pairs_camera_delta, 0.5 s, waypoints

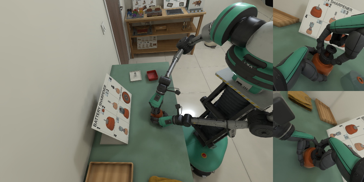R 147 135 893, 9 63 77, -60 65 -46, 37, tips 15 21 124, 24 73 125, 5 73 125, -10 41 58, -21 40 53. L 153 177 931, -32 -17 93, 88 -42 23, 79, tips 15 2 124, 24 -91 126, 6 -93 126, -10 -43 56, -22 -41 51. Base. Camera 860, -10 -64 -76

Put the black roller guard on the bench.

R: position x=+0 y=-2 z=+1 rotation rx=-6.0 ry=-33.9 rz=-41.4 grip=-15 thumb thumb_x=+2 thumb_y=+27 thumb_z=-8 index index_x=-2 index_y=-13 index_z=-3 middle middle_x=+0 middle_y=-13 middle_z=-4 ring ring_x=+0 ring_y=+0 ring_z=-1 little little_x=+0 little_y=+0 little_z=+0 | L: position x=-1 y=+0 z=+0 rotation rx=-0.1 ry=+0.0 rz=-0.2 grip=-15 thumb thumb_x=+2 thumb_y=-46 thumb_z=-5 index index_x=-2 index_y=+23 index_z=-1 middle middle_x=+0 middle_y=+20 middle_z=-3 ring ring_x=+0 ring_y=+0 ring_z=+0 little little_x=+1 little_y=+1 little_z=+1 | base forward=+0 left=+0 turn_left=+0.0
